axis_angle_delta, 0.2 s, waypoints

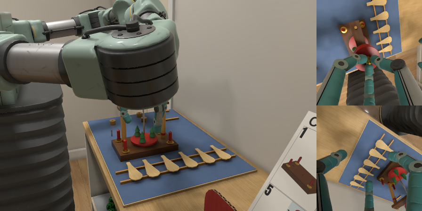R 396 -238 202, 0 0 -100, 0 100 0, 87, tips 0 -57 147, 43 25 147, -42 24 147. L 456 -34 233, 8 -28 -96, 25 -92 29, 9, tips 0 11 146, 11 -7 146, -11 -7 146. Base. Camera 179 -814 447, 37 87 -32, 92 -39 0

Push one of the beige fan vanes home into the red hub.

right position: -0.7 1.1 -3.5; rotation: 0.99 0.17 0.00 0.6; gripper: 6.8; thumb: 0.0 0.9 0.0; index: -1.0 -0.6 0.0; middle: 1.0 -0.6 0.0
left position: 0.0 0.0 0.0; gripper: 0.0; thumb: 0.0 -0.4 -0.2; index: -0.5 0.3 -0.2; middle: 0.4 0.2 -0.2
base: 0.0 0.0 0.0
